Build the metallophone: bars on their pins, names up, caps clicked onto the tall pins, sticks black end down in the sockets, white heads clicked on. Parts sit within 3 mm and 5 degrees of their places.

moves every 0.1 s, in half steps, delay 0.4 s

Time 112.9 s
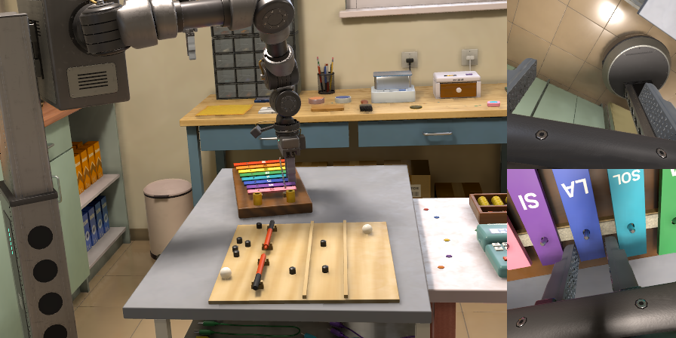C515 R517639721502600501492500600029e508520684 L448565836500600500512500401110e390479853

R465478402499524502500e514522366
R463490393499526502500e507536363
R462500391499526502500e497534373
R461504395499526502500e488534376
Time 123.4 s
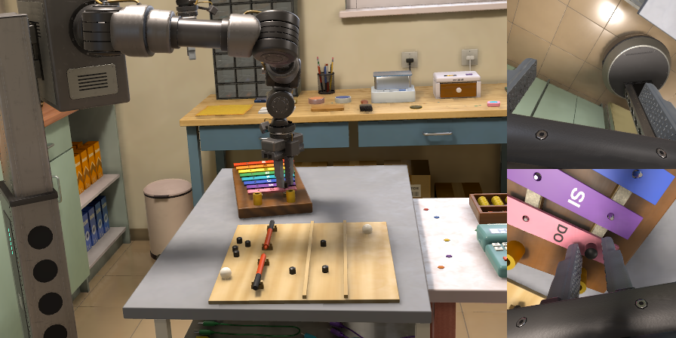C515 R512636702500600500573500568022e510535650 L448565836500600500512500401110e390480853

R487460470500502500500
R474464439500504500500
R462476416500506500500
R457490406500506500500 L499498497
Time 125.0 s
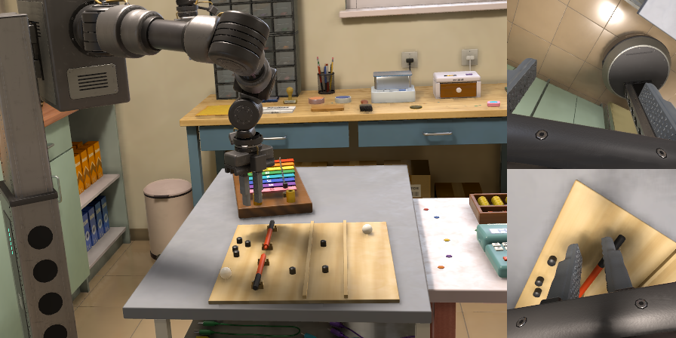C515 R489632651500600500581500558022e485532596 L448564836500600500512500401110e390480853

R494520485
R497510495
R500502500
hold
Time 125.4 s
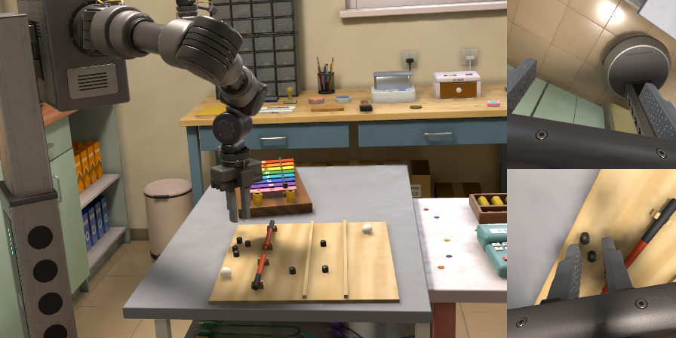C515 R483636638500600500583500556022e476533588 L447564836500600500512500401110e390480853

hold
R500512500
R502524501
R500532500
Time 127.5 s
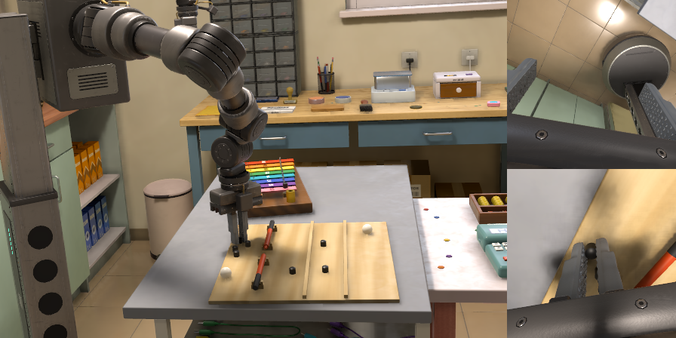C515 R482647636500600501584500555012e477537589 L448565836500600500512500401110e390480853

R539466595
R539478599
R539482601
R538486603
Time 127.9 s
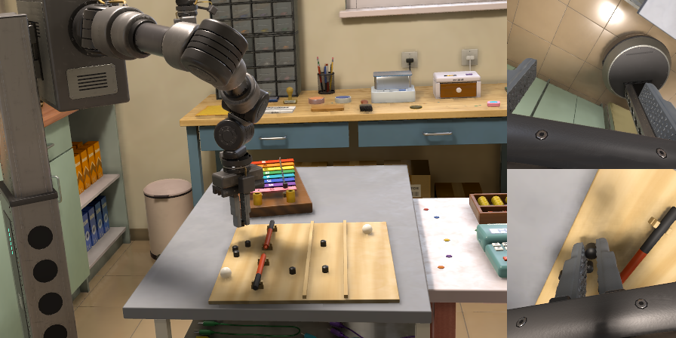C515 R486637646500600501584499555012e482535594 L447564836500600500512500401110e390480853

R538486603
R540488603
R540488603e545492601
R540488603e539490601
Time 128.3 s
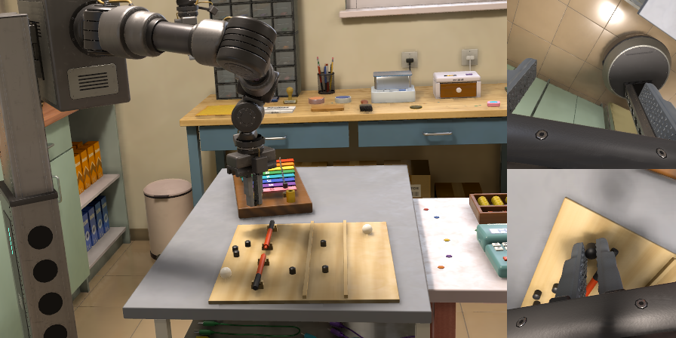C515 R494633665500600500584500555012e497535612 L448565836500600500512500401110e390480853

R539488599e530490594
R538488596
R534494589
R531498579
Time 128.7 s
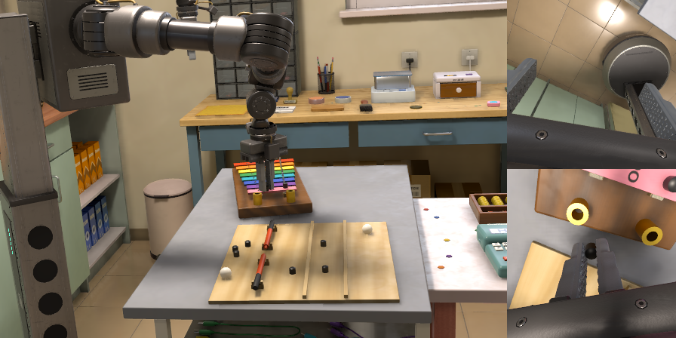C515 R502631686500600500584500555012e506534632 L448565836500600500512500401110e390480853

R528504570
R519514550
R511522531
R505518512
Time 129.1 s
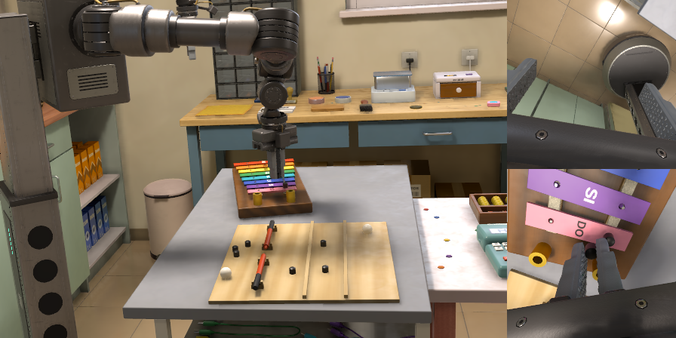C515 R508630702500600500584500555012e510533646 L448565836500600500512500401110e390480853

hold
hold
hold
hold
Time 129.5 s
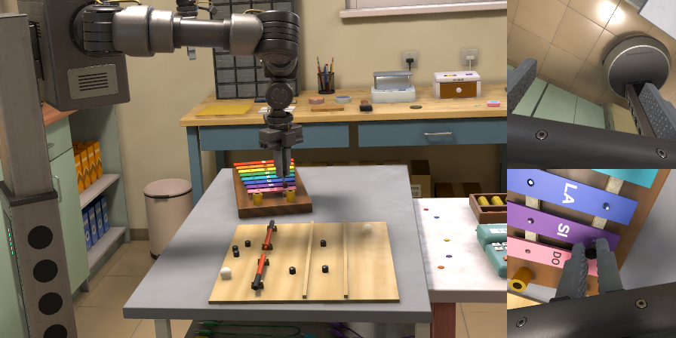C515 R512633711500600500584500555012e511536657 L448565836500600500512500401110e390480853

hold
R500502500
R500506500
R500512500
R500516500
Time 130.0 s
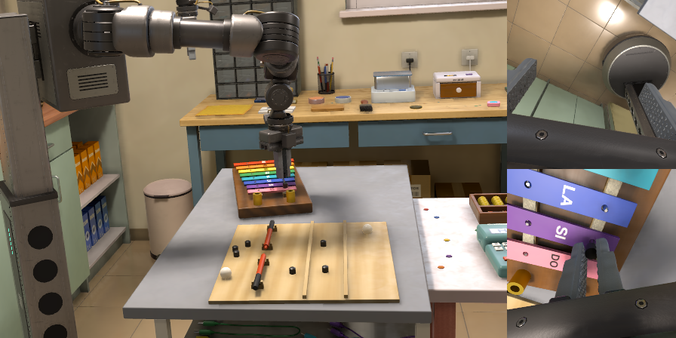C515 R512633711500600500584500555012e511536657 L448565836500600500512500401110e390480853

R500518500
R500518500
R500518500
R500520500
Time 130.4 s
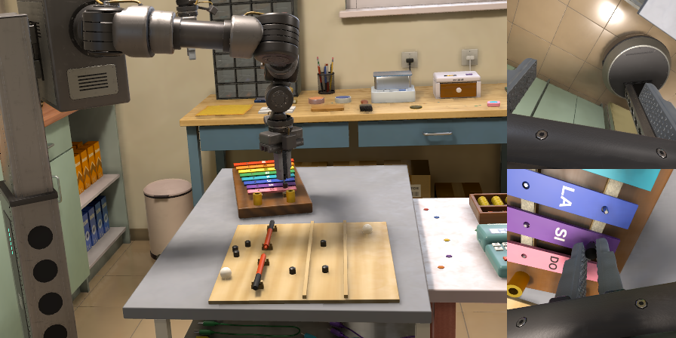C515 R512635711500600500584500555012e511537657 L448565836500600500512500401110e390480853

R500528500
R500532500
R500534500
hold
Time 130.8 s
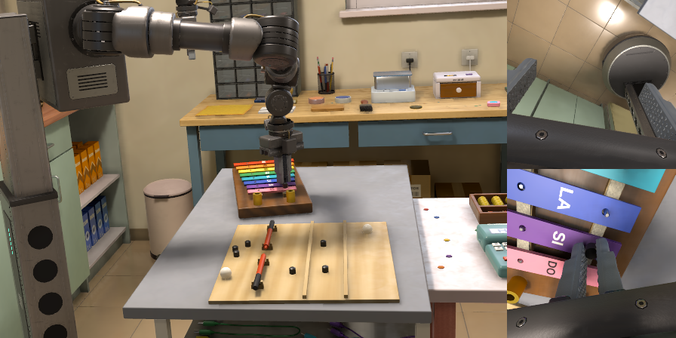C515 R512637711500600500584499555012e510539658 L447564836500600500512500401110e390480853

hold
R500524500
R500514500
R500504500
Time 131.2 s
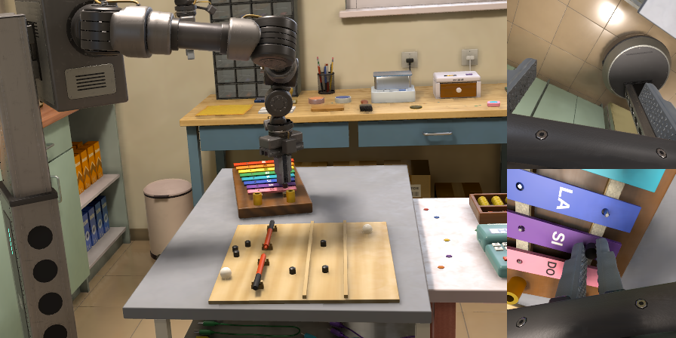C515 R512637711501600500584499555012e510539658 L447564836500600500512500401110e390480853

R500496500
R500494500
hold
hold
hold
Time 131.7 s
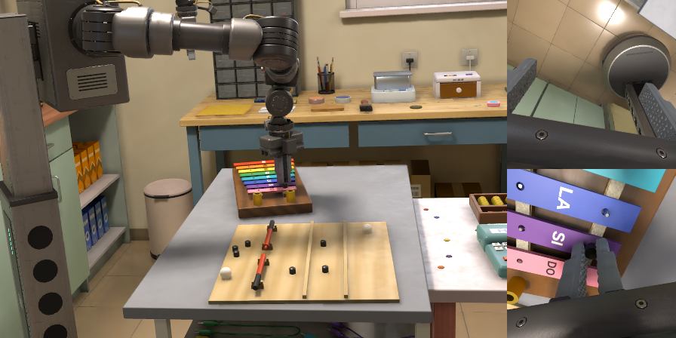C515 R512637711500600500584500555012e510539658 L447565836500600500512500401110e390480853

hold
R499494502500500500511
hold
hold
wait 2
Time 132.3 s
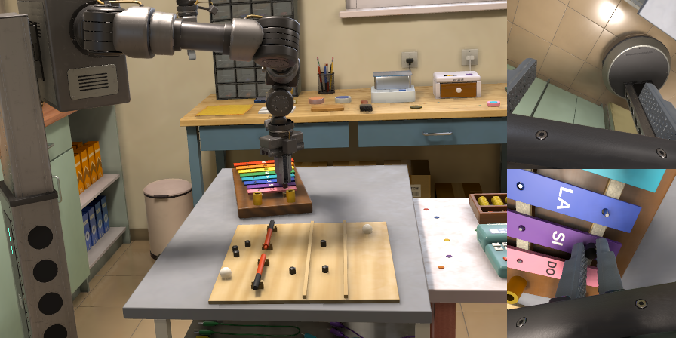C515 R512637711500600500584500555012e510539658 L448564836500600500512500401110e390480853

R501502498
hold
hold
hold
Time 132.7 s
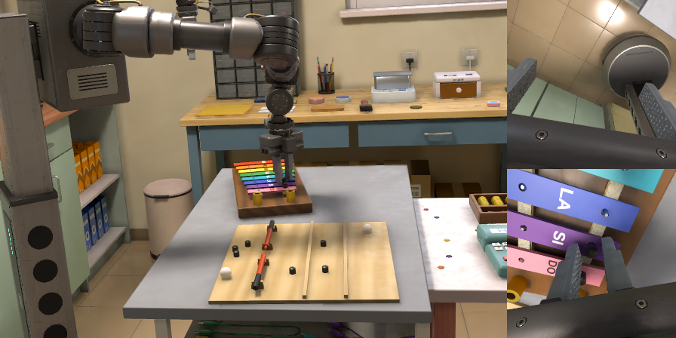C515 R512636711500600500584500555023e510538658 L448564836500600500512500401110e390480853

R498482499
R498466493
R490456467500502500500
R479462434500504500500
R473474409500506500500
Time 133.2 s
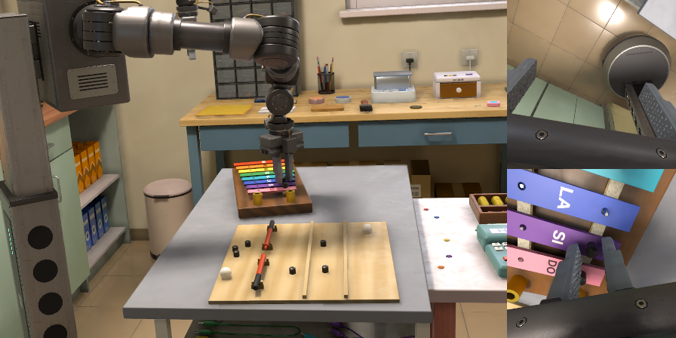C515 R512636711500600500584500555023e510538658 L448565836500600500512500401110e390480853

R470490398500506500500e484484400
R469502395500506500500
R469506395500506500500
R467510395499506502500
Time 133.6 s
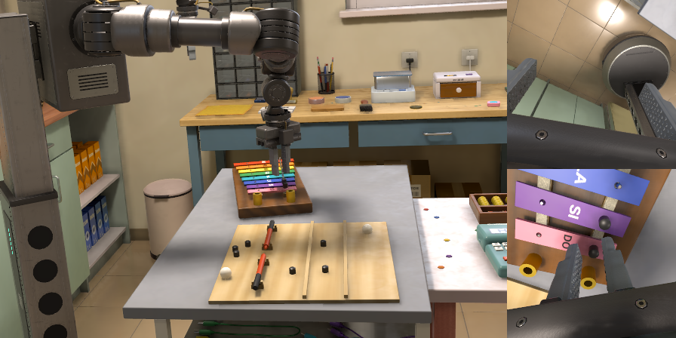C515 R509628703500600500585500553023e510534650 L448565836500600500512500401110e390480853

R467512395499506502500
R466512392499508502500
R468510393500508500500
R467510395498506499500
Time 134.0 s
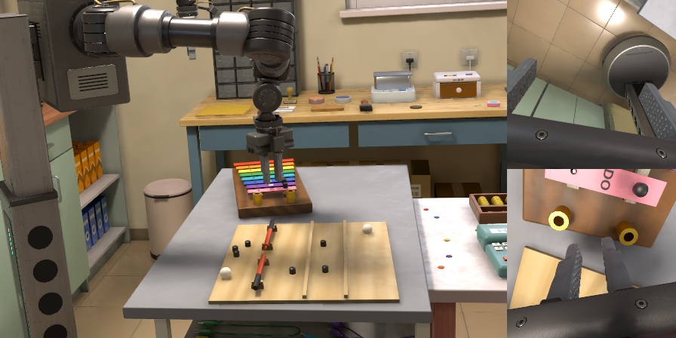C515 R502629680500600501587499549023e504532625 L448565836500600500512500401110e390480853

R467512395498506499500
R468512399500506500500
R471514402500506500500
R473516409500506500500
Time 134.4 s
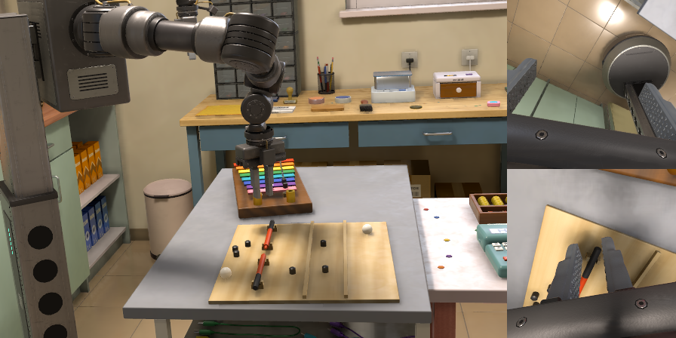C515 R497631661500600501589499545023e496533610 L448564836500600500512500401110e390480853

R474522418
R482526439499504502500
R489530463
R497520484
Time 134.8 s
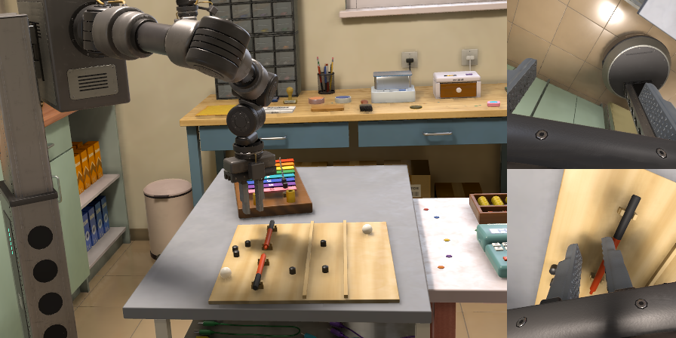C515 R490634639500600500591500541023e477533588 L448564836500600500512500401110e390480853

hold
R500500500
hold
hold
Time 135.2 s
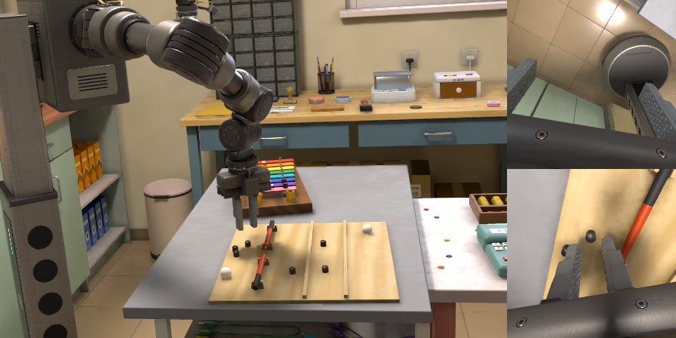C515 R487639630499600500592500540023e471533584 L448564836500600500512500401110e390480853

R500512500
R499526502
R500534500499500497500
R500534500
R498530499
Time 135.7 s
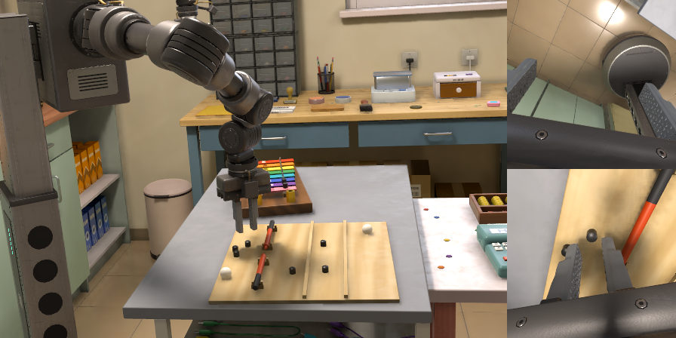C515 R487639630500600500592500540023e471533584 L448564836500600500512500401110e390480853

R500524500
R500514500
hold
hold
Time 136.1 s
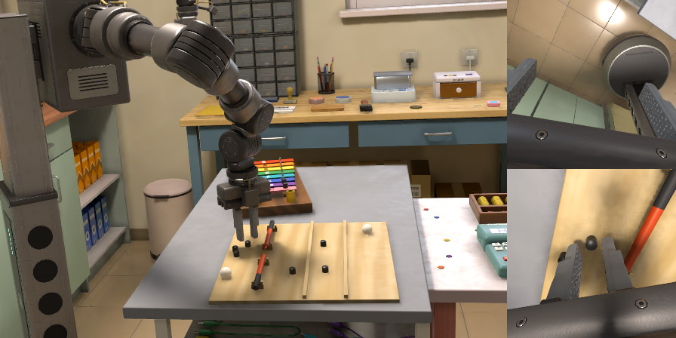C515 R487645630500600500592500540023e473535585 L448565836500600500512500401110e390480853

R500498500500500500477
hold
R500500500
hold
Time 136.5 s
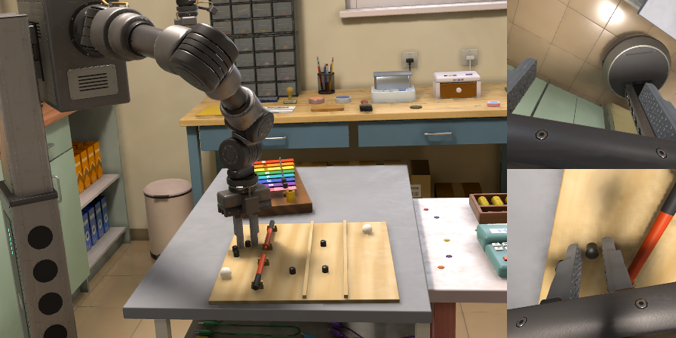C515 R487648630501600500592500540023e474536587 L448565836500600500512500401110e390480853

hold
hold
R500482500
R500464506
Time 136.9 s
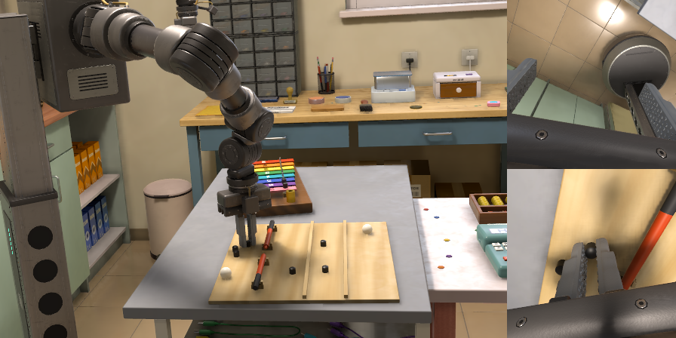C515 R487648630501600500592500540012e474536587 L448565836500600500512500401110e390480853

R508450532e513482506
R516448562
R524456588
R527470599
R529480604
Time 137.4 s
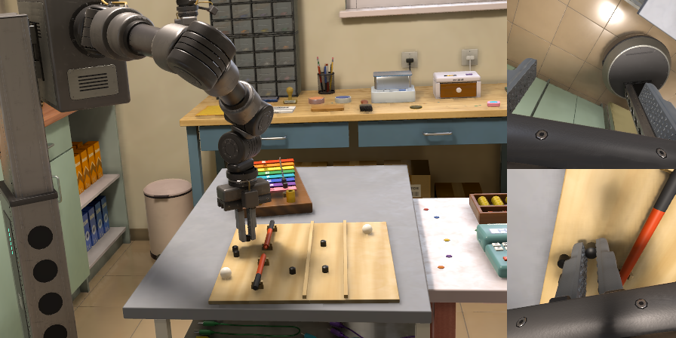C515 R487642632501600500592499540012e473534586 L448564836500600500512500401110e390480853

R530484607
R528486608
R527488610
R528488608e558496605
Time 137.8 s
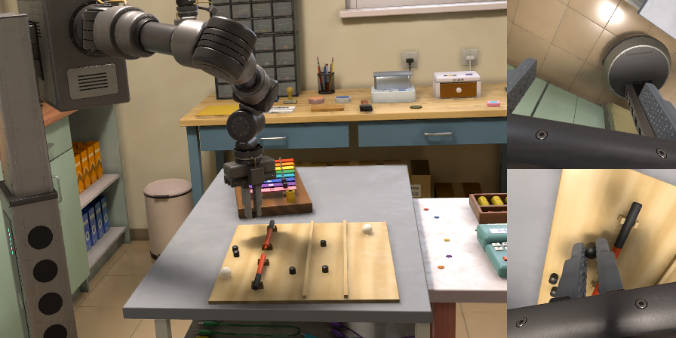C515 R492635651501600500592500540012e488534599 L448565836500600500512500401110e390480853

R529488610e551496609
R530488609e543492607
R528490608
R529490606
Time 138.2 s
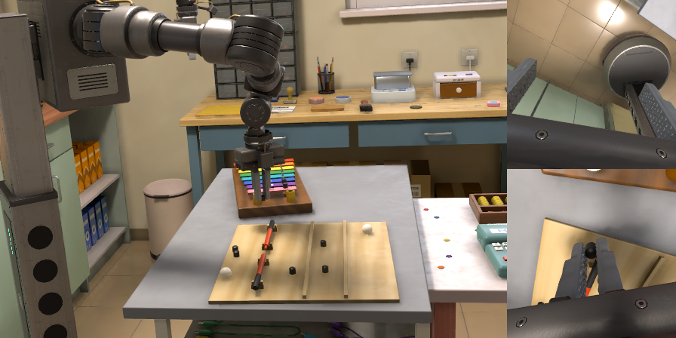C515 R498633672500600500592500540012e501535619 L448565836500600500512500401110e390480853

R529490606
R528492602
R524494594
R521498585
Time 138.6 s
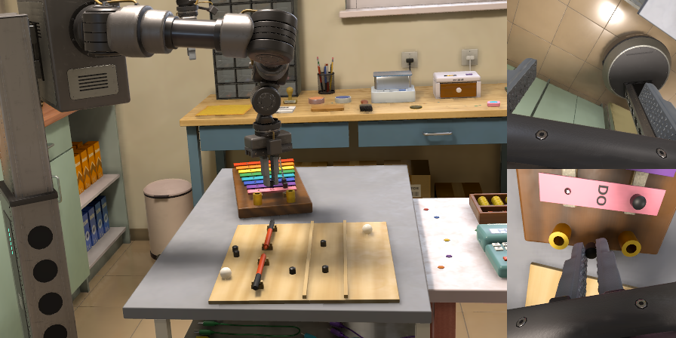C515 R504631694500600499592500540012e509534641 L448565836500600500512500401110e390480853

R520504574
R514516553
R510522533
R504518514
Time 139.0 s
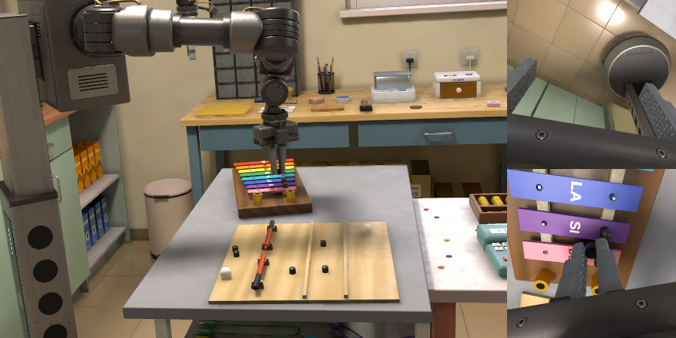C515 R509629713500600499592500540012e511534659 L448565836500600500512500401110e390480853

R503506505501502498500
hold
hold
hold
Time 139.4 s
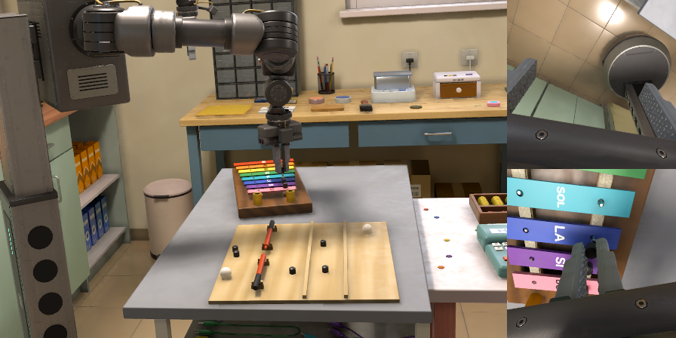C515 R512633721500600499592500540012e510536667 L448565836500600500512500401110e390480853

R500502500
R500506500
R500512500
R500516500
R500518500
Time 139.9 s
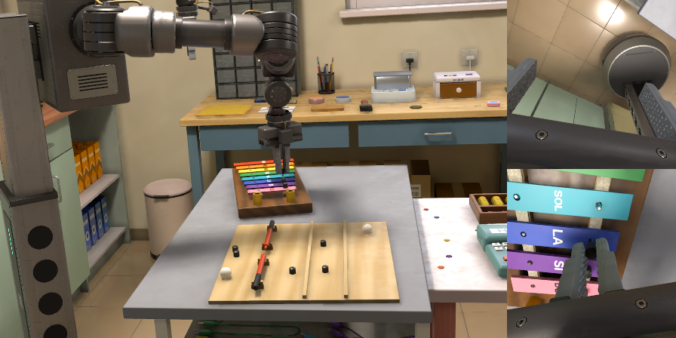C515 R512633721501600500592499539012e510537667 L448565836500600500512500401110e390480853

R500520500
R500520500
R498520499
R498526499
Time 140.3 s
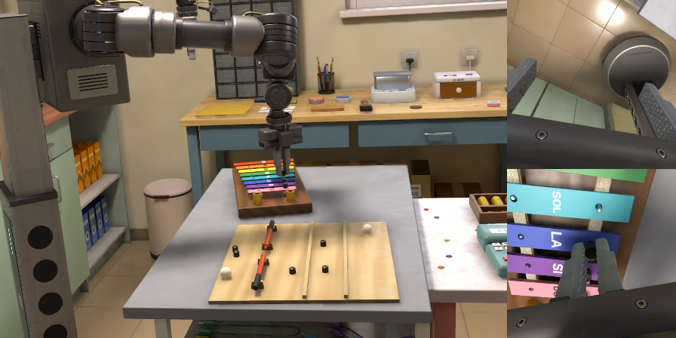C515 R512635721501600500592499539012e510538668 L448565836500600500512500401110e390480853

R498532499
R498534499
hold
hold
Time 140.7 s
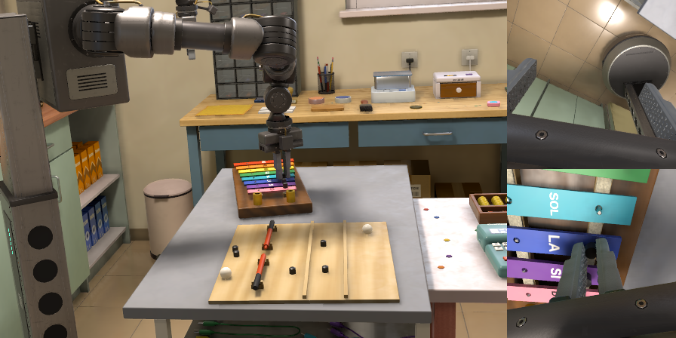C515 R512637721502600500592499539012e510539668 L447564836500600500512500401110e390480853

R498524499
R498514499
R498506499
R498496499
hold
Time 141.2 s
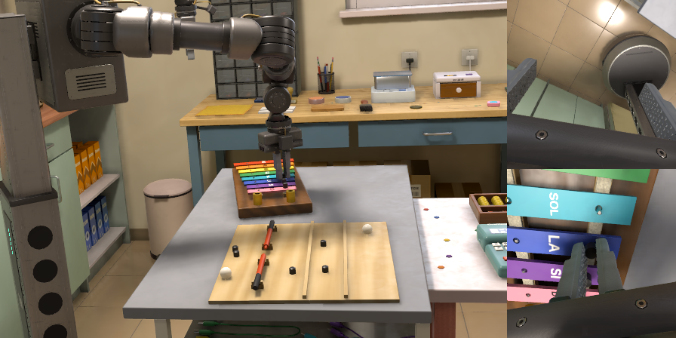C515 R512637721502600500592498539012e510539668 L447564836500600500512500401110e390480853

hold
hold
hold
hold
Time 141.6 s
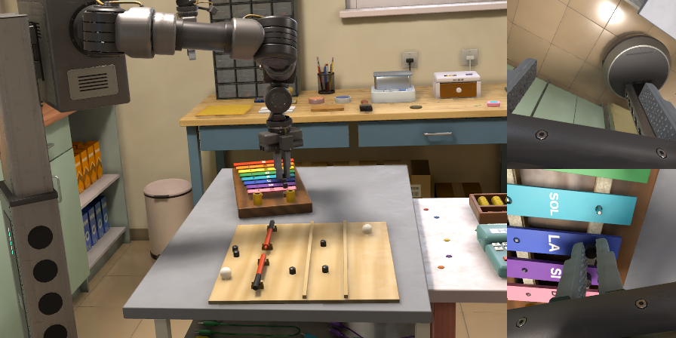C515 R512637721501600499592499539012e510539668 L448565836500600500512500401110e390480853

R498494499500500500511
hold
hold
R500500500
hold
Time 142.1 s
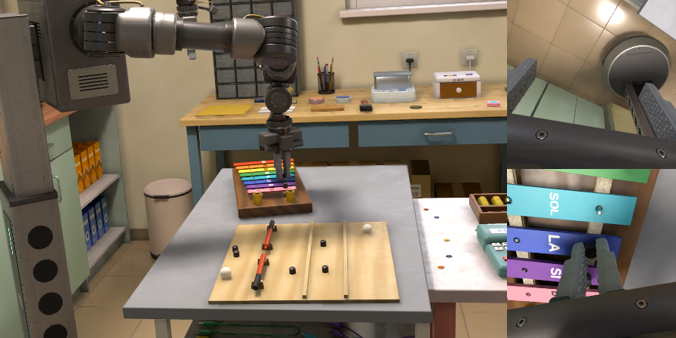C515 R512637721501600500592499539012e510539668 L448564836500600500512500401110e390480853

hold
hold
hold
R499480497
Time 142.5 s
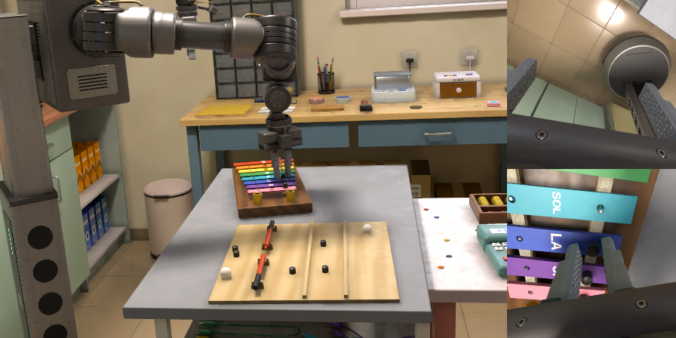C515 R512636721501600500592499539023e510539668 L447564836500600500512500401110e390480853

R497462491
R489454463
R477464429e504466430
R469476402e499478405
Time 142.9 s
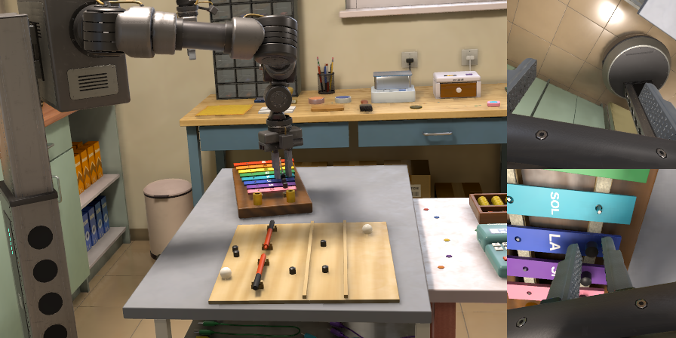C515 R512636721501600500592499539023e510538667 L448565836500600500512500401110e390480853

R464490391e493490393
R464502390e487500393
R464506390499498502500e480502395
R464508390e473504390
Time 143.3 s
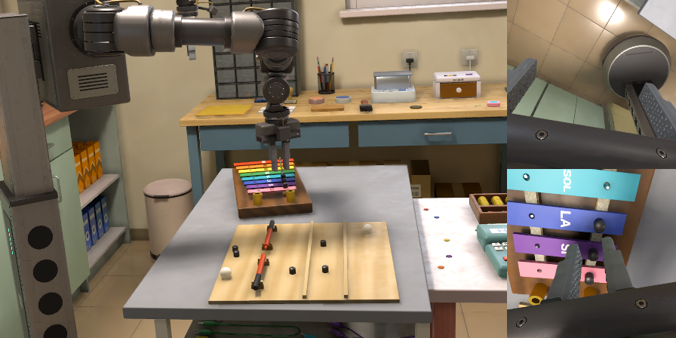C515 R510629714501600500592499539023e511533660 L448565836500600500512500401110e390480853

R464510390499500502500e466504392
R463512389e459504394
R463510387
R463510387
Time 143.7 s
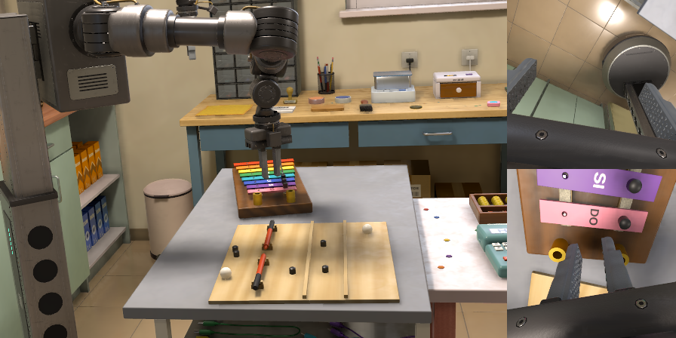C515 R502628693501600500592499539023e508532639 L448565836500600500512500401110e390480853

R464510390
R463510387
R464510390
R466510392
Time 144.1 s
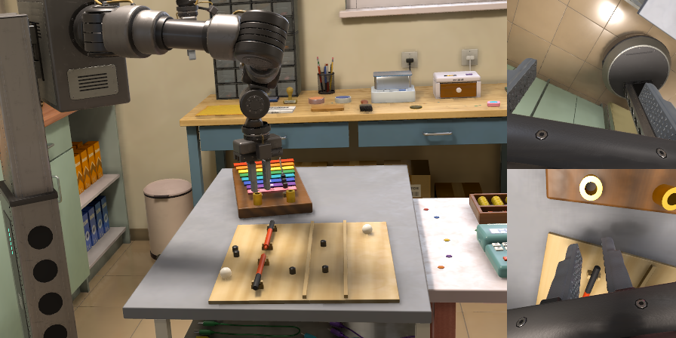C515 R494630668501600500592500539023e497533612 L448565836500600500512500401110e390480853

R465512394
R468516403
R470520412
R479526434
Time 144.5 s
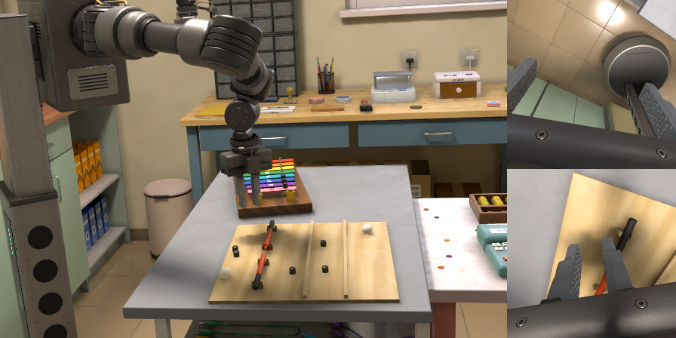C515 R487632646500600500592500539023e479533591 L448565836500600500512500401110e390480853

R488528460
R495522482
hold
hold
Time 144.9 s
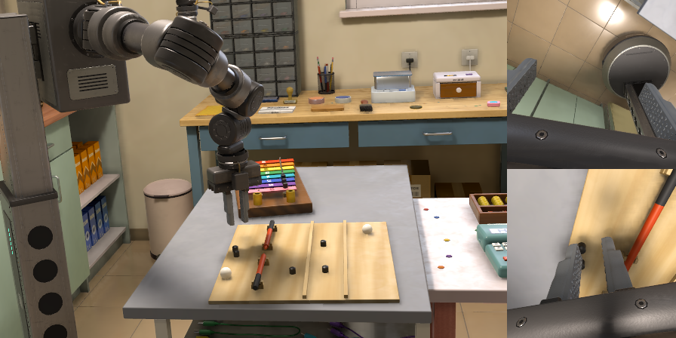C515 R481635629500600500592500539023e466532580 L448564836500600500512500401110e390480853

hold
R498500499
R498506499
R500518500
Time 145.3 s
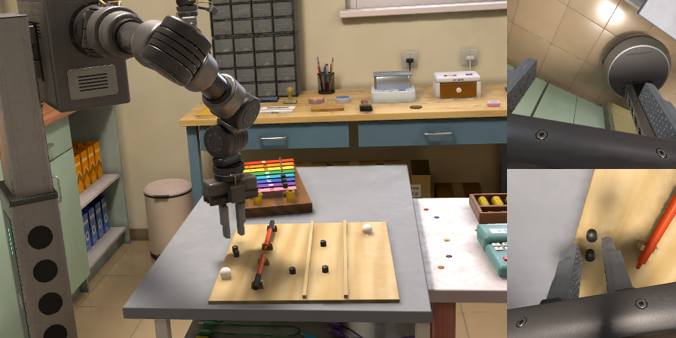C515 R480639624500600500592500539023e462531578 L448565836500600500512500401110e390480853

R500528500
R500534500
R500532500
R500528500
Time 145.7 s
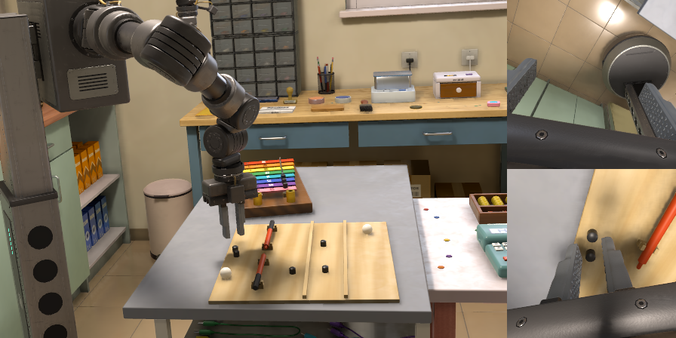C515 R480639624501600500592500539023e462531578 L448564836500600500512500401110e390480853

R500520500
hold
hold
hold
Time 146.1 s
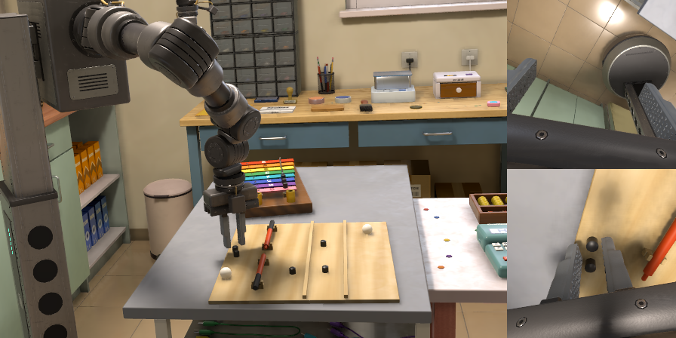C515 R480646624500600500592500539023e466534581 L448565836500600500512500401110e390480853

R498500499500500500477
hold
hold
hold
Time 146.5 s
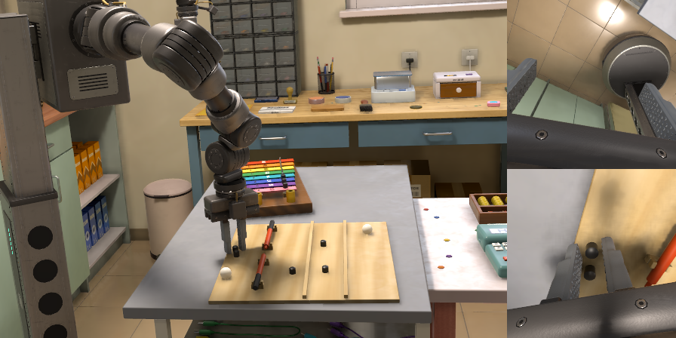C515 R480648624500600500592500539023e467534581 L448565836500600500512500401110e390480853

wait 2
R499482502
R502464507
R509448530
R517446558
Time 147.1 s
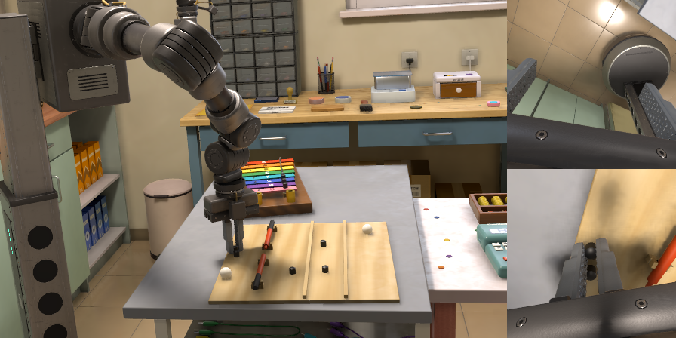C515 R480648624500600500592500539011e467534581 L448565836500600500512500401110e390480853

R525454584
R529466598
R533476605
R531482605
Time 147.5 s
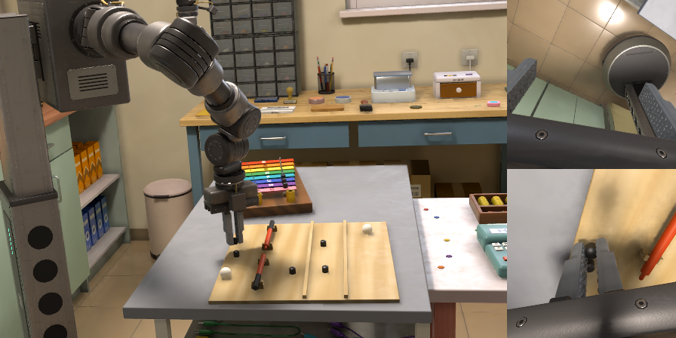C515 R481641627501600500592499539011e467533581 L447564836500600500512500401110e390480853

R531484605e587506596
R530486607e581502600
R530486609e575496606
R530486609
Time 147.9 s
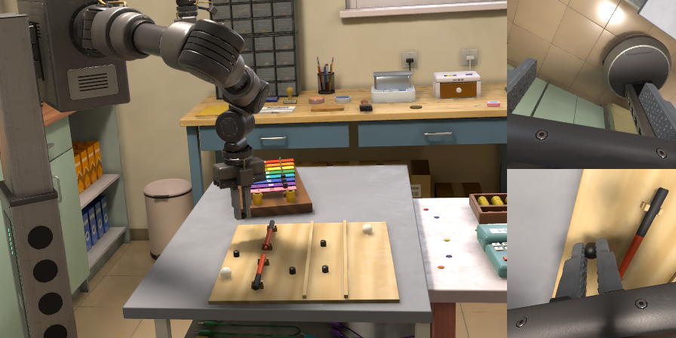C515 R487634646500600500592500539011e484535596 L448565836500600500512500401110e390480853

R532486609
R530486607
R531486605
R531486605
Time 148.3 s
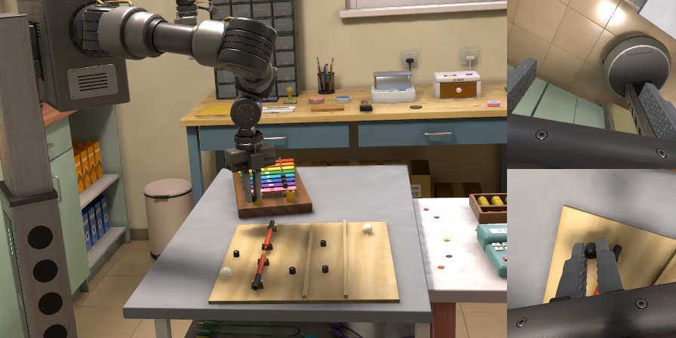C515 R492632664500600500592500539011e496536611 L448564836500600500512500401110e390480853

R530486607
R530486607e520488605
R530486607e516468606
R529488604e509470602
